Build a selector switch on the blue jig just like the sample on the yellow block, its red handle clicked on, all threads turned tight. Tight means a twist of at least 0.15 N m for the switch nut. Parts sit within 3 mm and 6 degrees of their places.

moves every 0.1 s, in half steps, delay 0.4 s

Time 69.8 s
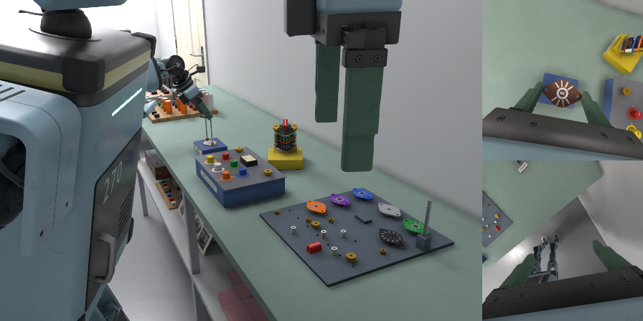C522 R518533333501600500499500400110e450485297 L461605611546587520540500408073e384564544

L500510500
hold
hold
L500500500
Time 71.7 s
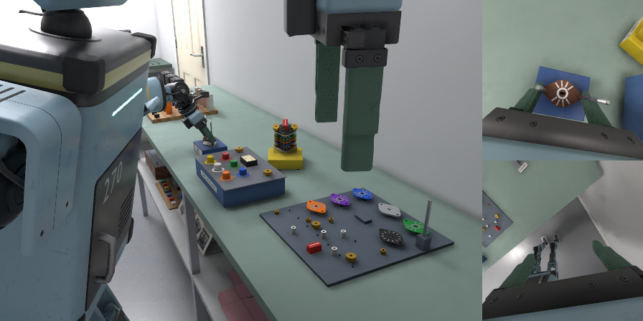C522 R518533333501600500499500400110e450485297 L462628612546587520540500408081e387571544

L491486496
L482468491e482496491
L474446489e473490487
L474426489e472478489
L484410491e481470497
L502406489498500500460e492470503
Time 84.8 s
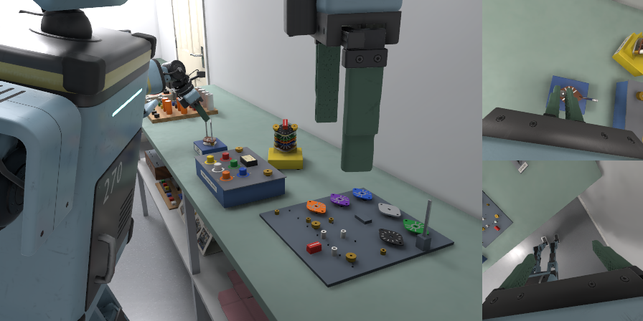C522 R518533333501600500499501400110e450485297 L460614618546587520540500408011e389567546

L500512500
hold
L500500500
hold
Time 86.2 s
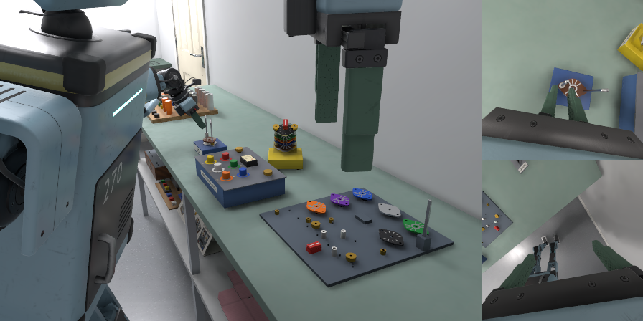C522 R518533333501600500499500400110e450485297 L454612616546587520540500408020e383564543

L569502422
L571508422498496500500e507494507
L571508422498496500500e516500511
L571506422500496498500e523500514
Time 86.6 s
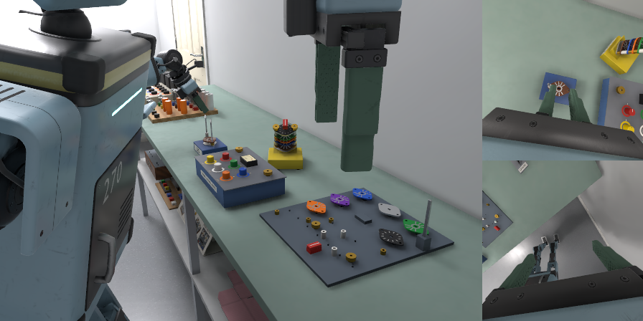C522 R518533333501600500499500400110e450485297 L463599606545587521541500409025e382562543

L571508422500496500500e530494519
L571508422500496500500e541488525
L571506422498496500500e550490528
L571506422498496500500e556492528
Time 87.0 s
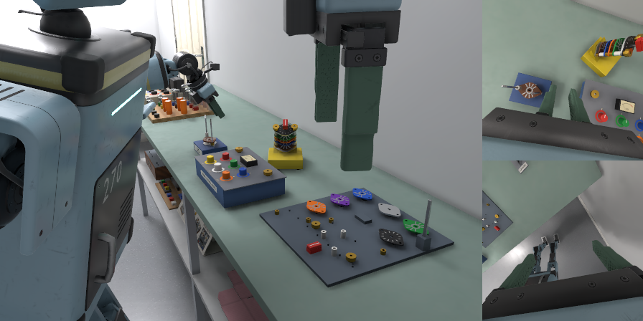C522 R518533333501600500499500400110e450484297 L479600589545587522544500410025e385561546

L569508422500496500500
L569506422500496500500
L567508419500496500500
L564508417500496500500
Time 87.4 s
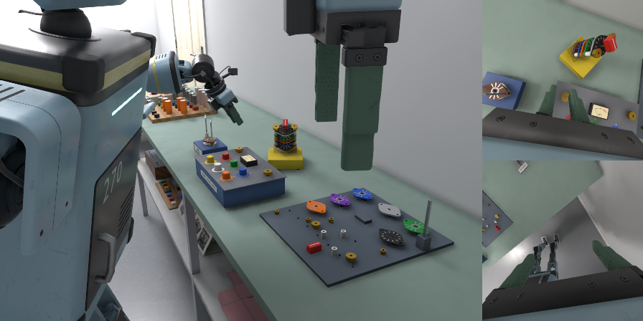C522 R518533333501600500499500400110e450485297 L494602571544587523547500412025e396559551

L562506416500496500500
L560506414498496500500
L557508412498494498500
L555506411
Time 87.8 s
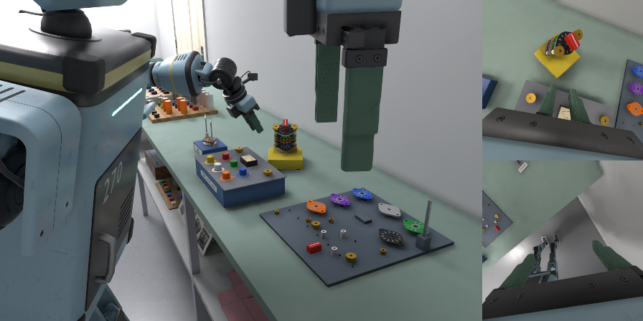C522 R518533333501600500499500400110e450485297 L509604553543587525550501413025e414553557

L553506409500496500500
L550506408500496500500e616468477
L548508406500496500500e616466467
L544506407500496500500e612470457
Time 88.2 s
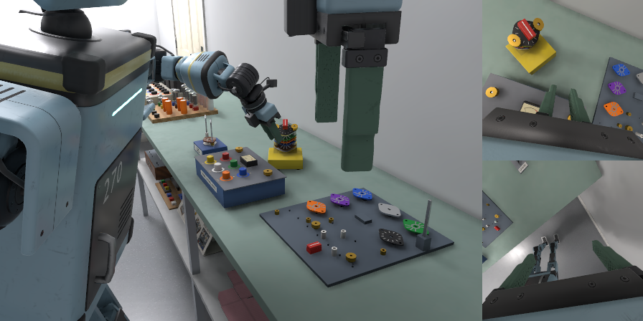C522 R518533333501600500499500400110e450485297 L522605534543587526553500415025e437546558

L541508403500496500500
L541504401500496500500
L537506402498496500500
L535508402498496500500e588492427
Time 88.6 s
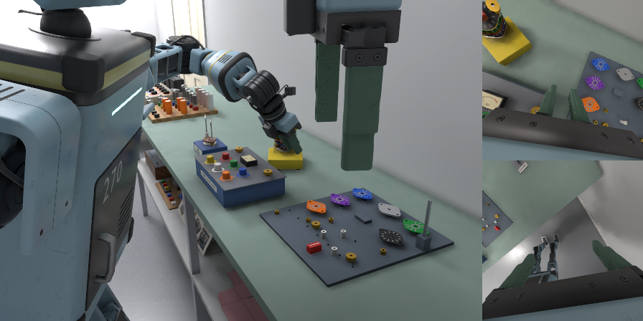C522 R518533333501600500499500400110e450485297 L533607513542587528555500417025e462540551

L535506402500496500500e583492422
L537506402500496500500e576498417
L535514402500496500500e570508414
L534526408e560516414
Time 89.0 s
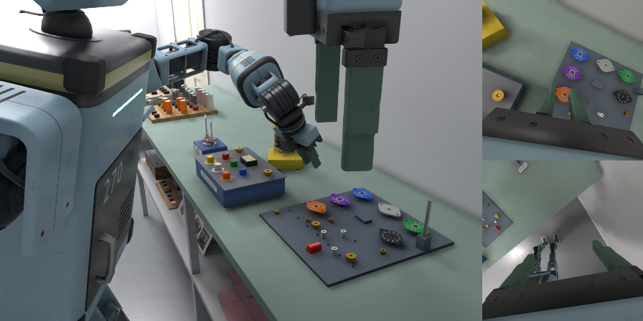C522 R518533333501600500499500400110e450485297 L542608491541587529558500419025e484538536

L530546419500498500500
L522562443
L511574470498498500500
L504562491
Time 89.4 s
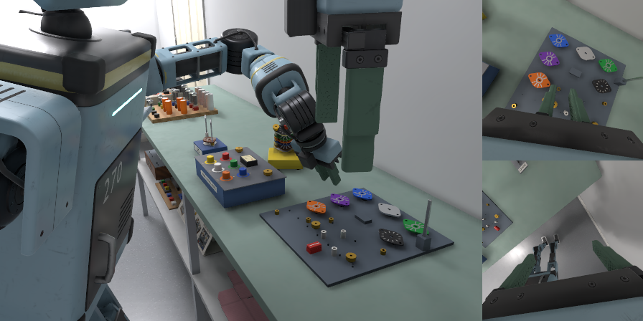C522 R518533333501600500499500400110e450485297 L550611469540587531561500421025e500539516

L502540498500500498500
L498520500
hold
hold
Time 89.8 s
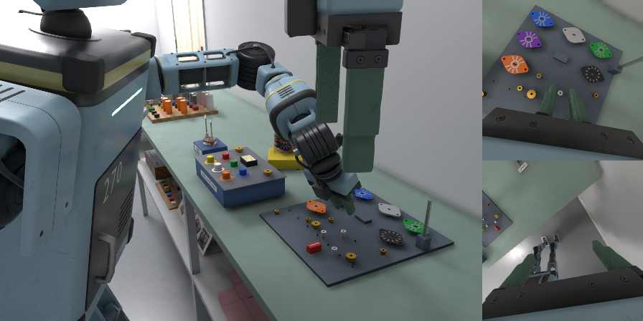C522 R518533333501600500499500400110e450485297 L553625458538587531562500422025e505548506

hold
L500510502
L500520502
L500530500
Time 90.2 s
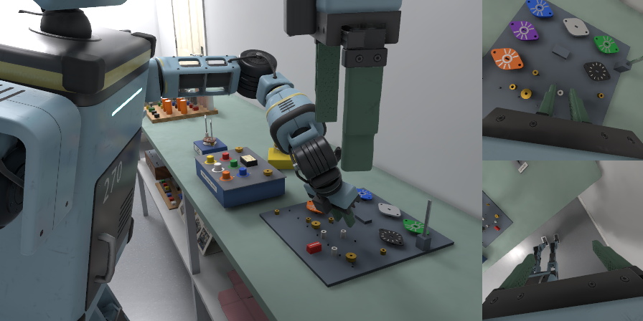C522 R518533333501600500499500400110e450485297 L553629458539586531562500422025e505550506

L500534500e503512491
L500530502
L500520502
L500510500
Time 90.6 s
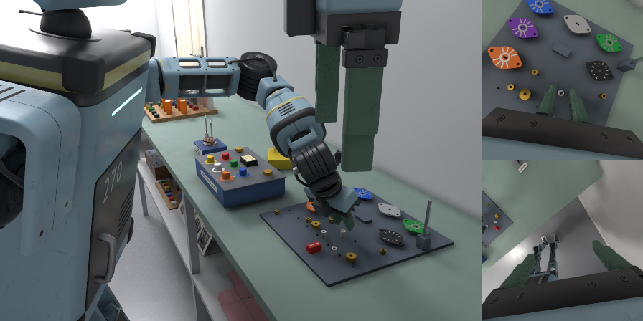C522 R518533333501600500499500400110e450485297 L553633459539587531562500422025e505552505

hold
L500500500
L500500500500500500483
hold
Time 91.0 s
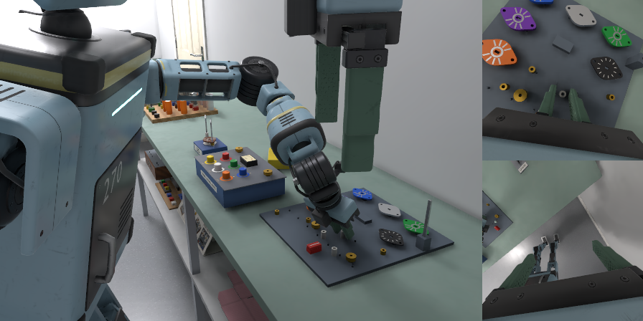C522 R518533333501600500499500400110e450485297 L553638459539587531562500422025e505554504

hold
hold
hold
L500490500
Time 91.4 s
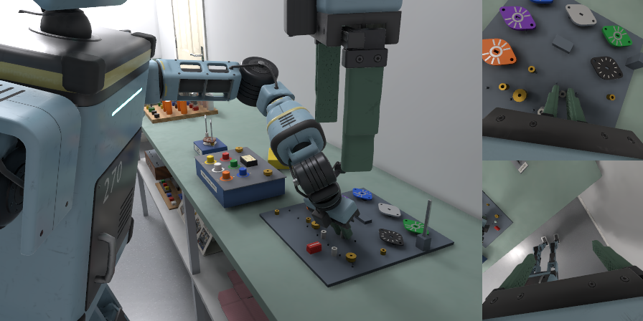C522 R518533333501600500499500400110e450485297 L553638459539586531562500422011e505554504

L500478500
L500466500
L498462500
L500466500
L500476500
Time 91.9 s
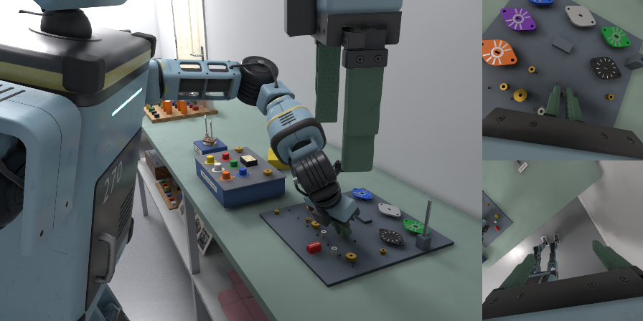C522 R518533333501600500499500400110e450485297 L553635459539587531562500422011e505553505

L500488500
hold
hold
hold
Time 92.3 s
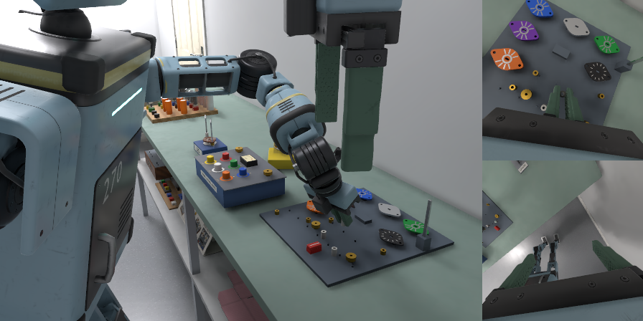C522 R518533333501600500499500400110e450485297 L553628459539586531562500422011e504549506

L500484500
L498464502
L494442513e490462522
L489430528500502500500e482454536
L481436552e468458559
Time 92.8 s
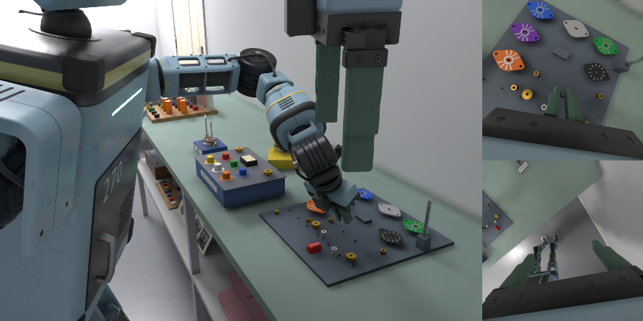C522 R518533333501600500499500400110e450485297 L553627459539587531562500422011e504548507

L472454578500504502500e453470576
L466474592500504502500e440482586
L465486596500504500500e432492586
L465494596500504500500e426500583
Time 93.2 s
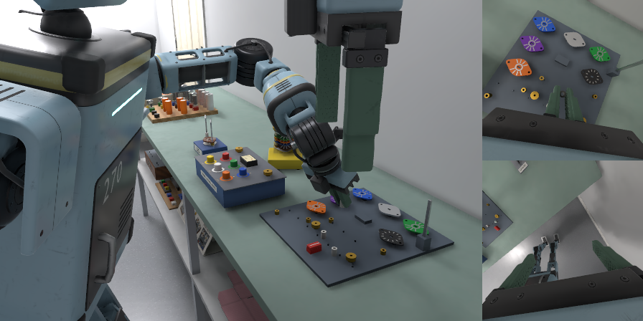C522 R518533333501600501499501400110e450485297 L552614463540586530561499421011e500539515

L467492596500504500500e419502578
L463494596500504500500e411504571
L463494596500504500500
L461492597502504500500
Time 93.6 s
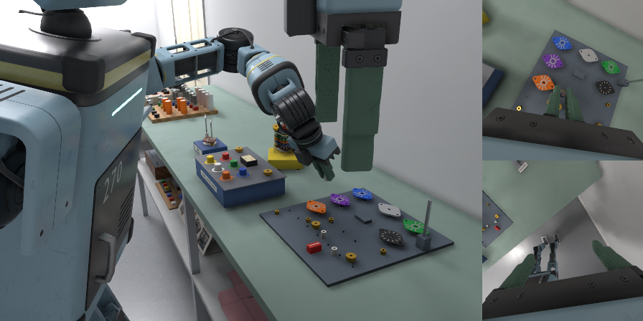C522 R518533333501600501499501400110e450485297 L544609483541587529559500419011e486537534

L458496595502504502500
L456492593500504502500
L454490592500504500500
L451492590500504500500
